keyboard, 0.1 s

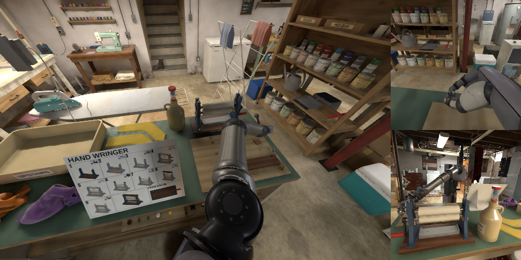R 444 607 613, 4 67 74, 100 0 -5, 4, tips 13 27 104, 14 49 105, 5 38 53, -8 35 48. Base. Head -56 46. Camera 683, 0 72 70, 100 0 0

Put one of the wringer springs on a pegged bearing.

> a11 r18 w2 q1 x3
